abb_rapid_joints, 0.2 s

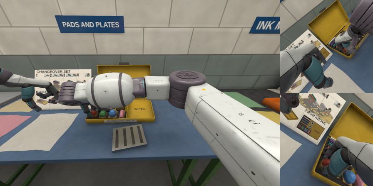R joints 127 -2 -95 90 51 -87 94, 726 302 902, 9 0 -100, 100 2 9, 25, tips 22 34 153, 30 79 155, 6 80 154. L joints 92 86 -42 113 90 -68 6, 652 470 1026, 1 0 -100, -94 35 -1, 39, tips 21 -17 153, 21 -99 155, 8 -54 93. Torso joints 326. Base. Camera 257 0 1303, 88 0 -48, 0 -100 0
T_ROB_R: MoveAbsJ [126.6,-1.6,-94.9,90.1,50.7,-86.6,93.5], vmax, fine, tool0;
T_ROB_R: g_MoveTo 24.5;
T_ROB_R: Set_thumb [21.8,34.4,153.3];
T_ROB_R: Set_index [29.9,79.2,155.0];
T_ROB_R: Set_middle [5.8,79.5,154.3];
T_ROB_L: MoveAbsJ [92.2,86.2,-42.0,112.9,90.3,-68.4,6.3], vmax, fine, tool0;
T_ROB_L: g_MoveTo 39.3;
T_ROB_L: Set_thumb [21.3,-16.8,153.0];
T_ROB_L: Set_index [21.1,-98.8,154.7];
T_ROB_L: Set_middle [8.4,-54.2,92.5];
Set_torso [326.0];
Set_base [0.0,0.0,0.0];

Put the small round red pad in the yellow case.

T_ROB_R: MoveAbsJ [126.4,-1.6,-95.0,90.1,50.5,-86.5,93.6], vmax, fine, tool0;
T_ROB_R: g_MoveTo 9.7;
T_ROB_R: Set_thumb [22.5,40.6,152.2];
T_ROB_R: Set_index [29.7,74.6,153.8];
T_ROB_R: Set_middle [5.9,77.4,153.6];
T_ROB_L: g_MoveTo 39.6;
T_ROB_L: Set_thumb [20.9,-16.6,153.0];
T_ROB_L: Set_index [21.1,-99.0,154.7];
T_ROB_L: Set_middle [8.4,-54.8,92.4];
